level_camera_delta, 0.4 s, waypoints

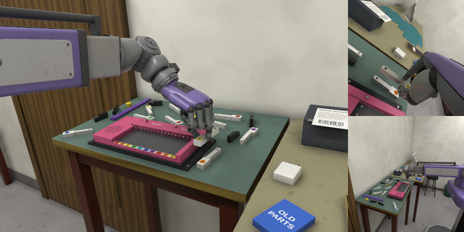R 44 279 574, 13 99 -10, 80 -16 -58, 0, tips 15 34 122, 16 64 122, 6 34 78, -8 30 70, -18 31 63. Base. Camera 1214, -3 37 93, 100 7 0

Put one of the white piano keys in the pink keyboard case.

R444512530498494499499t501505499i501496499m500500500r500500499l501500500 B499500500
